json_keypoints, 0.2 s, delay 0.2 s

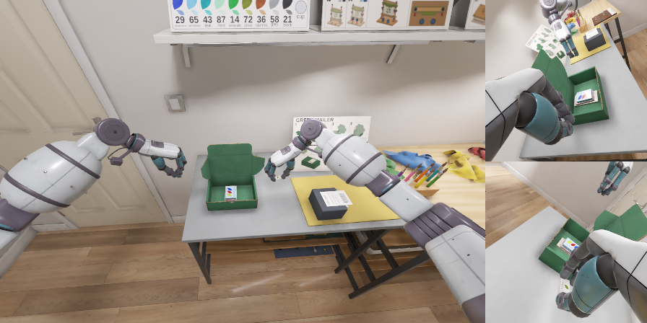R 680 -210 933, 1 0 -100, -6 100 0, 24, tips 21 33 153, 30 79 155, 6 76 154. L 652 219 1020, 3 -8 -100, -32 94 -9, 0, tips 21 -50 153, 30 -65 155, 6 -63 154. Base. Camera 149 -6 1524, 74 -6 -67, -8 -100 0
{"right": {"points": [679.5, -210.5, 1052.7, 681.9, -231.7, 932.6, 679.1, -188.1, 932.8], "thumb": [20.5, 33.4, 152.7], "index": [30.0, 79.2, 154.6], "middle": [5.6, 75.8, 153.7]}, "left": {"points": [648.3, 228.7, 1139.4, 648.3, 228.2, 1019.0, 654.8, 209.3, 1020.7], "thumb": [20.5, -50.1, 152.6], "index": [30.2, -64.6, 154.5], "middle": [5.6, -63.3, 154.1]}, "base": [0.0, 0.0, 0.000]}

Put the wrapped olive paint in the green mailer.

{"right": {"points": [679.4, -104.7, 1051.8, 681.4, -117.8, 931.6, 680.7, -89.2, 931.9], "thumb": [23.0, 46.9, 149.6], "index": [29.4, 67.3, 150.8], "middle": [6.0, 74.8, 153.0]}, "left": {"points": [648.2, 228.8, 1139.2, 648.2, 228.2, 1018.7, 654.6, 209.3, 1020.5], "thumb": [21.5, -52.8, 152.5], "index": [30.0, -62.4, 153.7], "middle": [5.6, -63.2, 154.0]}}
